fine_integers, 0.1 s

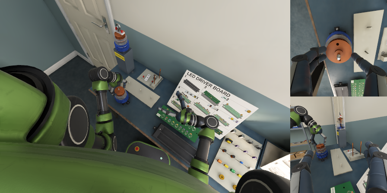R 418 -12 221, 53 85 0, 85 -53 0, 126, tips 0 -75 146, 12 74 147, -12 74 147. L 426 327 144, 0 1 -100, 85 -52 0, 62, tips 0 40 145, 12 -39 147, -12 -39 147. Camera 92 22 848, 43 15 -89, 33 -94 0
41767,-1165,22090,-16072,-8915,-16079,12610,0,-7492,14556,1152,7369,14671,-1151,7369,14672,42645,32685,14436,-27326,-15373,-119,6206,0,4038,14535,1151,-3857,14688,-1151,-3898,14657

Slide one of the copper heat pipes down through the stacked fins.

41767,-1173,22084,-16070,-8910,-16077,12610,0,-7483,14560,1152,7361,14675,-1152,7360,14675,42662,32680,15863,-27326,-15375,-118,5114,0,3238,14536,1152,-3057,14688,-1151,-3098,14657
